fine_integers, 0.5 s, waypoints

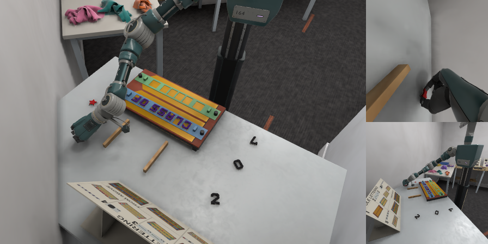R 568 -558 -21, -20 -59 -78, 94 -33 1, 9, tips 15 29 124, 15 63 126, 7 43 68, -10 41 61, -22 41 55. Base. Camera 1084 -85 886, -60 -7 -79, -20 98 6
56760,-55757,-2074,21633,15245,-7457,896,1484,2943,12432,1511,6341,12576,667,4338,6828,-965,4081,6128,-2164,4050,5517,0,0,0

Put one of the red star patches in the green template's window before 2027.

54266,-52867,-2112,21559,15340,-7433,0,1480,3537,12334,1611,5640,12376,667,4438,6728,-965,4181,5928,-2142,4050,5506,-9,-41,5
